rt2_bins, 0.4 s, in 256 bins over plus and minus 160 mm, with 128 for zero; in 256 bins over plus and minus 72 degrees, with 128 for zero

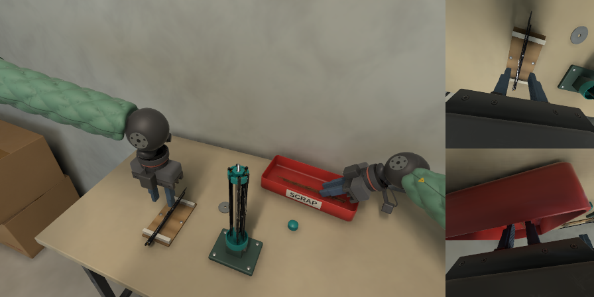R 901 -61 769, -4 73 -68, -100 -6 0, 22. L 574 264 830, 0 0 -100, 21 -98 0, 36. Camera 295 -122 1322, 65 46 -60, 57 -82 -2

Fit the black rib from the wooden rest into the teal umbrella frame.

0 128 128 128 128 128 128 203 133 129 113 128 128 129 171
